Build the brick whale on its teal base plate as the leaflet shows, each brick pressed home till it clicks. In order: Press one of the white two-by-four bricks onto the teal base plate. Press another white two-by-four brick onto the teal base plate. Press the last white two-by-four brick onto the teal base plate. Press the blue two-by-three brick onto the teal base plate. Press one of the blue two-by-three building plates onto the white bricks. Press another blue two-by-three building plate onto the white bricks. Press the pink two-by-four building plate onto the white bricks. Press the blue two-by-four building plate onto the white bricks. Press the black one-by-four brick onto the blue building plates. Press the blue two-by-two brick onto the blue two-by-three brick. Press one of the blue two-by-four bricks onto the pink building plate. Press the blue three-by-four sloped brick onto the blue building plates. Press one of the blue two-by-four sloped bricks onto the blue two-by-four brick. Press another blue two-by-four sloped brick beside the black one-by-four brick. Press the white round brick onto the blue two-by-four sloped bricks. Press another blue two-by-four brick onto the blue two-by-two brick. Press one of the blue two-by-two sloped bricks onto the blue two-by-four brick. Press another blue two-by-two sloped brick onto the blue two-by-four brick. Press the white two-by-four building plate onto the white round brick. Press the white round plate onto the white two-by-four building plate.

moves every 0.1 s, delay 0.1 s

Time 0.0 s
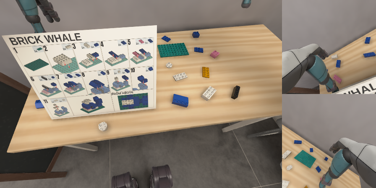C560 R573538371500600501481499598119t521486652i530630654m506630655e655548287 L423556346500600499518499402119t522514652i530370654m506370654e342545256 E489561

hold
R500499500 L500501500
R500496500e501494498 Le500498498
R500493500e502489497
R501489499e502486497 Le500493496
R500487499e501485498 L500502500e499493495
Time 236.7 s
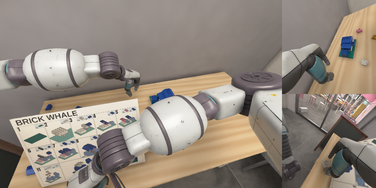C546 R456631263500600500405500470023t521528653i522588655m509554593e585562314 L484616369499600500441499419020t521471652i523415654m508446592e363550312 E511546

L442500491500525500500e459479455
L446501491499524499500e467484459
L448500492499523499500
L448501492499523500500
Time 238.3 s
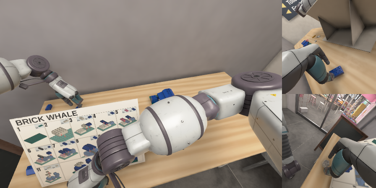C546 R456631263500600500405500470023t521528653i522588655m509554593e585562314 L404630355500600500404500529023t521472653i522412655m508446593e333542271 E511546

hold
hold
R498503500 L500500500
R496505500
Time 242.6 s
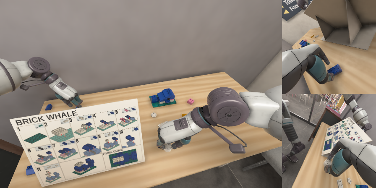C546 R527613296498600499400498504013t521534653i523580655m509555579e655536254 L403631355500600500405500531023t521472653i522412655m508446593e333543272 E511546

R523501561500534499500e502495497
R517501563501535499500
R512500565501536499500
R509501565501537499500
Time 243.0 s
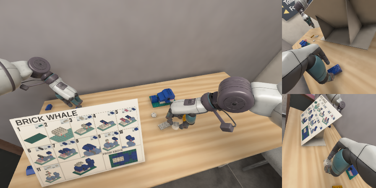C546 R538614321499600499414500551013t521534653i523580655m509555579e657535252 L403631355500600500405499531023t521472653i522412655m508446593e333543272 E511546

R506501566502538499500e482509533
R504501566502537498500e479508538
R501500563502535499500e476508540
R499500558502532499500e472509541
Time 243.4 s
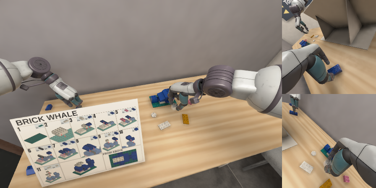C546 R542614349500600498454501589013t521534653i523580655m509555579e650538264 L403632355499600500405499531023t521472653i522412655m508446593e333543272 E511546

R498500551502528498500e474506537
R498501543501523499500e474505533
R497503534501518499500
R497505527502513499500
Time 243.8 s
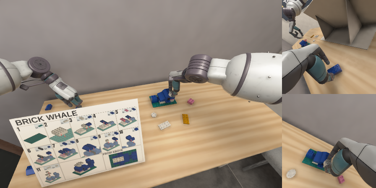C546 R542613369499600499490501599013t521534653i523580655m509555579e639540279 L403631355499600500405499531023t521472653i522412655m508446593e333543272 E511546

R497508518501509499500
R498509510501505499500
R499507505501502499500
R499504501
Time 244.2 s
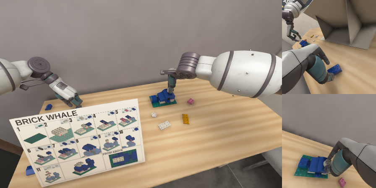C546 R542616379500600499509501600013t521534653i523580655m509555579e633543286 L403631355500600500405499531023t521472653i522412655m508446593e334543272 E511546

hold
hold
hold
hold
hold
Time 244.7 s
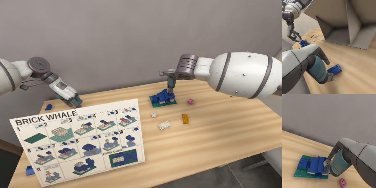C546 R542617380500600500509500600013t521534653i523580655m509555579e633544286 L403631355500600500405500531023t521472653i522412655m508446593e333543272 E511546

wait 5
R499499500
hold
hold
hold
R501501500500501501500
R501501501501502502500
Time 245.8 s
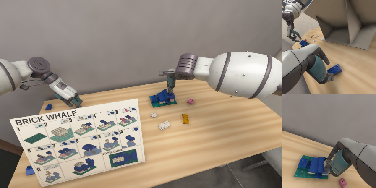C546 R541617380500600500509500600013t521534653i523580655m509555579e633544287 L403631355500600500405500531023t521472653i522412655m508446593e333543272 E511546

R501500502
R501500501
R500502500
R500504500
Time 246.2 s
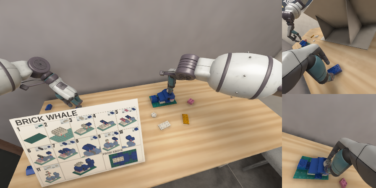C546 R542617380498600501511499599013t521534653i523580655m509555579e633545286 L403631355500600500405500531023t521472653i522412655m508446593e333543272 E511546

R500504500
R500503500
hold
hold
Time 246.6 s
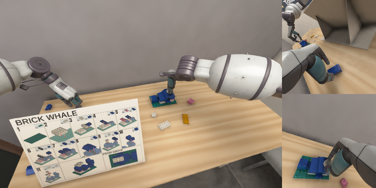C546 R542619380498600501511499599013t521534653i523580655m509555579e633545286 L403631355500600500405500531023t521472653i522412655m508446593e333543272 E511546

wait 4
R500505500t504525492i504476491m500501499e499499501
R500509500t504526492i504475491
R500512500
R500514500
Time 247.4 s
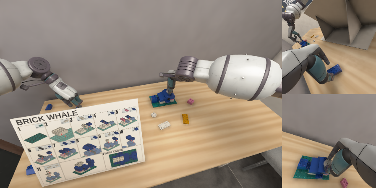C546 R542619381498600501511499599013t521534653i523579654m509556579e633545287 L403631355500600500405500531023t521472653i522412655m508446593e334543273 E511546

R500515500
R500514500
R501511500
R501508500
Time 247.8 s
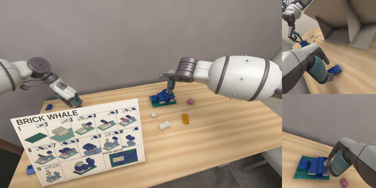C546 R542619381498600502511498599014t521533653i523578654m509556579e633546287 L403631355500600500405499531023t521472653i522412655m508446593e334543273 E511546

hold
R500508500
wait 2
R500502500
R500497500
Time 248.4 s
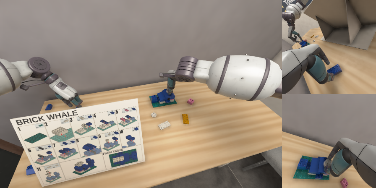C546 R542619381498600502511499599014t521533653i523578654m509556579e633546286 L403631355500600500405500531023t521472653i522412655m508446593e334543273 E511546

R501497502497500502500
R502497503496500504500
R502499502496500504500e500497500
R501500501
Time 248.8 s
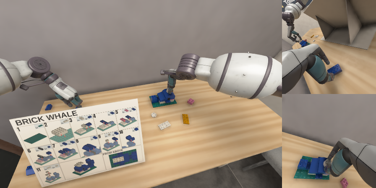C546 R542618381496600498511503599014t521533653i523579654m509556579e633545286 L403631355500600500405500531023t521472653i522412655m508446593e333543272 E511546

R500502501499500501500
R500504501
R500504500
hold
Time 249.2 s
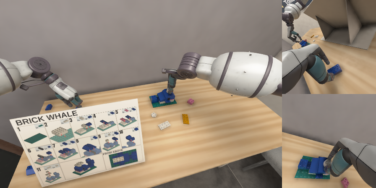C546 R542619381494600495510505599014t521533653i523579654m509556579e633545286 L403632355500600500405500531023t521472653i522412655m508446593e333543272 E511546

hold
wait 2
R500507500
R500512500
R500513500
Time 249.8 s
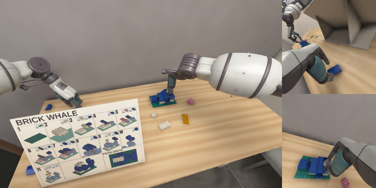C546 R542620381494600496510505599014t521533653i523579654m509556579e633546286 L403631355500600500405500531023t521472653i522412655m508446593e334543272 E511546

R501514500
hold
hold
R501511500
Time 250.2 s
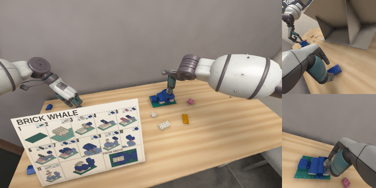C546 R542621382493600496510504599014t522533653i523578654m509556579e633547287 L403631355500600500405499531023t521472653i522412655m508446593e334543273 E511546

R501508500
hold
R500508500
hold
hold
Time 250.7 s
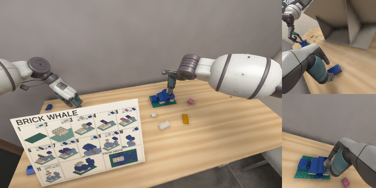C546 R542620382494600496510505599014t522533653i523578654m509556579e633547286 L403631355500600500405500531023t521472653i522412655m508446593e334543273 E511546

R501504500t502528491i504476491e499497501
R501501500t502522494i503481494
R500501500t500507499i501493499
Rt500499500i500501500
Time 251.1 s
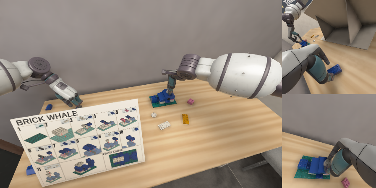C546 R542620381494600496510505599014t521533653i523579654m509556579e633545286 L403632355500600500405500531023t521472653i522412655m508446593e334543272 E511546

hold
Rt500499500
Ri500500499
Rt501497500i500502500
Ri500503500
hold
Rt500499500
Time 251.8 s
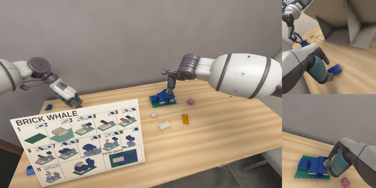C546 R542621381494600495510505599020t522529653i523582654m509556579e633546286 L403632355500600500405500531023t521472653i522412655m508446593e334543272 E511546

R500499500
R500494500
R500488500m500499503
R500481500t499501500i499502501m500500507
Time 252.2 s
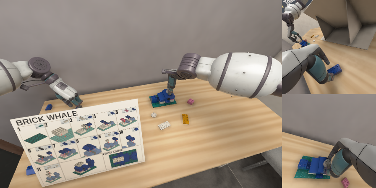C546 R542619381494600495511505599022t522528653i523584654m509556579e633545286 L403632355500600500405500531023t521472653i522412655m508446593e333543272 E511546

R500478500m500500507
R500480501i499502501m500500507e501489500
R500486500i500501500m500500504e500490501
R500493500
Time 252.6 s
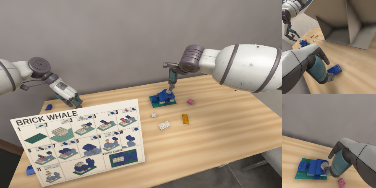C546 R542610381494600496511505599022t521529653i522586655m509555587e634542286 L403632355500600500405500531023t521472653i522412655m508446593e334543272 E511546

Rm500500503
Rm500500503
R500500500
Rm500500502
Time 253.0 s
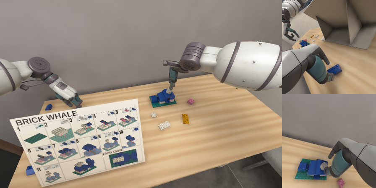C546 R542609381494600495511505599022t521529653i523587655m509555591e634540286 L403632355500600500405500531023t521472653i522412655m508446593e333543272 E511546

Rt500496501i499506501
Rt500483502i499518502
Rt500468501i499534500
Rt501465498i500534497m500499501
Rt500474496i500523496
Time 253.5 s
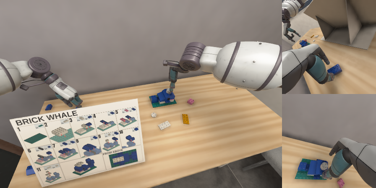C546 R542609381494600495510505599059t521505656i521614657m509555592e634540286 L403632355500600500405500531023t521472653i522412655m508446593e333543272 E511546

Rt500487497
hold
hold
R499500493500498500500t500502501i500498501
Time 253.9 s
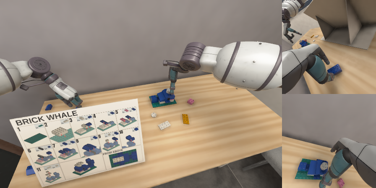C546 R542609381494600495510505599084t521487652i521628653m509554593e634540286 L403632355500600500405500531023t521472653i522412655m508446593e333543272 E511546

R496500484500495499500t500506501i500495501
R493500469501490499500t500509501i500492501
R489500456502485499500t500511501i500490501e518497480
R487501445502482499500t500511500i500490500e519496477
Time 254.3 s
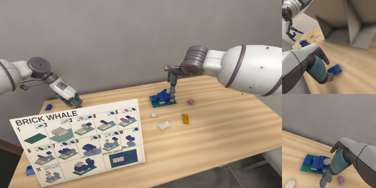C546 R540609371495600496500504600075t521493653i521621654m509554593e637540282 L403632355500600500405500531023t521472653i522412655m508446593e334543272 E511546

R486503440501480498500t500507500i500490500e520500475
R487512442501481498500i500490500e517506477
R488523449501483499500t500501498i500490496e514510480
R490534458500486500500t500505500i501489491e510516484
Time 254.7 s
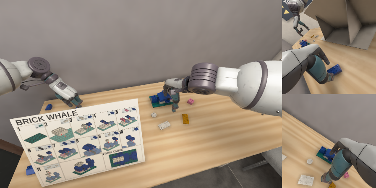C546 R534613348499600499472501596059t521502653i521608655m509554593e645540273 L403631355500600500405500531023t521472653i522412655m508446593e333543272 E511546

R492540466500488500500t500509500i502490486e505521488
R494542474500491500500t500509499i502491485e503523491
R495538482500494500500t501510492i502491490e502520494
R497528490500497500500t502511484i501497495e500515497
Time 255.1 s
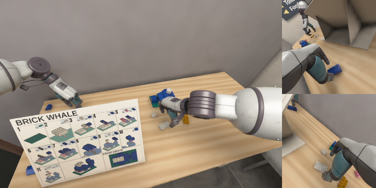C546 R531629334500600500457500590042t521512653i524593638m509554593e647549267 L403632355500600500405500531023t521472653i522412655m508446593e333543272 E511546

R499517496t502511482i500497499e499509499
R500507499t501509487
Rt499500501i500497499
R500500500t500504503i501493498m500500497
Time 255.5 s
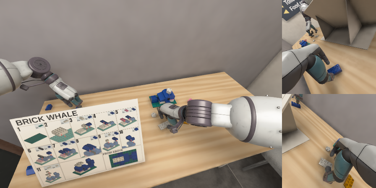C546 R531636332500600500456500590026t524525634i525589635m509554593e647553266 L403632355500600500405500531023t521472653i522412655m508446593e333543272 E511546

Rt500500498i500500499m499500500
Rt501503495i500502500m500500501
L500501499
Rt501502499i500501501 L499503498
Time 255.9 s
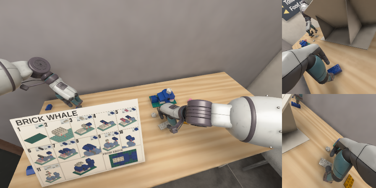C546 R531636332500600500456500590024t524527634i525588634m508554593e647553266 L403632355500600500405500531023t521472653i522412655m508446593e334543272 E511546

Rt500504499i500496500m500500498 L498505497
Rt500501500i500500501m499500500 L497506497
Ri500501500 L498508498
Rm500500501 L499512499
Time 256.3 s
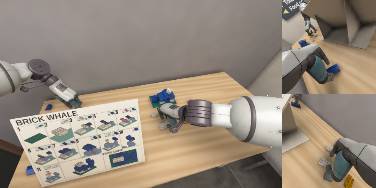C546 R531636332500600500456500590021t524529633i525586635m508554592e647553266 L402633354500600500405500531023t521472653i522412655m508446593e333543272 E511546

L500514499
L500512500
L500507500
L500503500
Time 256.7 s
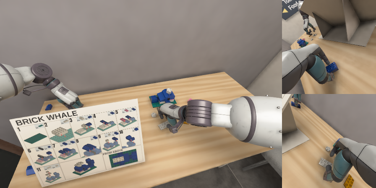C546 R531636332500600500456500590023t524528633i525588635m508554593e647553266 L402639353500600500405500531023t521472653i522412655m508446593e334544272 E511546

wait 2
Lt500496500i500503500
Lt500494500i501505500
Li501505500
Lt500496500i501505500
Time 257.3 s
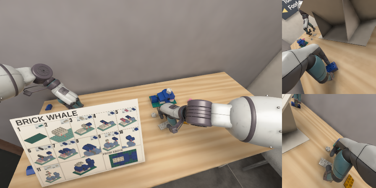C546 R531636332500600500456500590023t524528633i525588635m508554593e647553266 L402639354500600500405500531021t522470653i522413655m508446593e334544273 E511546

Lt500496500i500505500
Lt500498499i500503499
Lt500490497i501510497m500500497
Lt502482495i503518495m500501496
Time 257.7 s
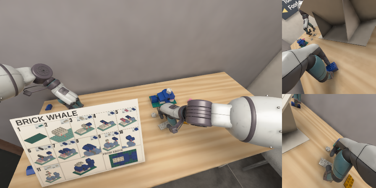C546 R531636332500600500456500590023t524528633i525588635m508554593e647553266 L402639354500600500405500531014t522467653i523418655m508446593e334544273 E511546

L500497500t502479494i503520494
L500490500t502479494i503521494m500500496
L502479500m500500496
R500500500 L508466501499499500500m500500496
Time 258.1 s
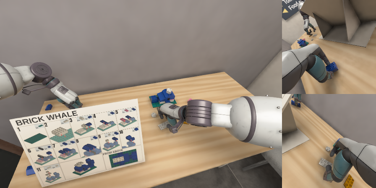C546 R531636332500600500456500590023t524528633i525588635m508554593e647553266 L402636353500600500405500531012t521465653i523419654m508446588e334544272 E511546

L519458504499497500500m500500496
L532458506500496500500e502492506
L544466508500495499500m500500496e506495514
L554478511500493499500e510498522
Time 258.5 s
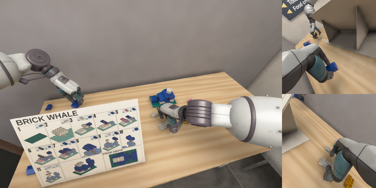C546 R531636332500600500456500590023t524528633i525588635m508554593e647554267 L412619355499600500404499526012t521465653i523419654m509446583e333541272 E511546

L560490511499492500500t503479494m500499497
L562496512500492499500
L563500512501492499500
L562501511501492499500m500499498e522504534
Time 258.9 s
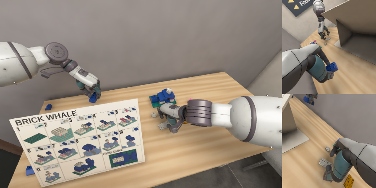C546 R531636332500600500456500590023t524528633i525588635m508554593e647553266 L434615359499600499401499516012t521465653i523419654m509445580e339541283 E511546

L563500511500492499500
L563500512501492499500
L563501511501492499500e529504535
L562501511501492499500e532502535
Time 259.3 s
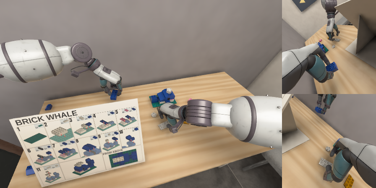C546 R531635332500600500456500590023t524528633i525588635m508554593e647553266 L461615364499600499400499505013t521465653i523419654m509444578e350543299 E511546

L562500512501492499500e536501536
L562501512501492499500e538501535
L560502511501492499500e538501532
L556501510501493499500e536501528
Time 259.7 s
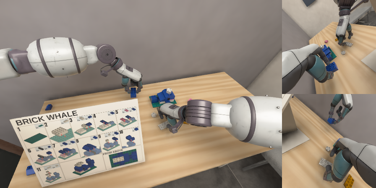C546 R531636332500600500456500590023t524528633i525588635m508554593e647554266 L491615370499600499400499491013t521465653i523419654m509444578e365544315 E511546

L550500509501493499500e535500525
L542501508501494499500e532499521
L535502507501496499500
L527505505500497500500
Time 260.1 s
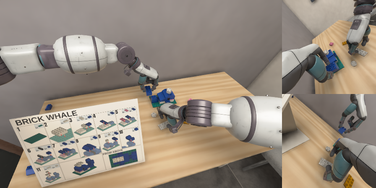C546 R531636332500600500456500590023t524528633i525588635m508554593e647553266 L511615373500600499402500482013t521465653i523419654m509444578e381544326 E511546

L520511504500497500500
L512519503
L506522501501499499500
L502517501
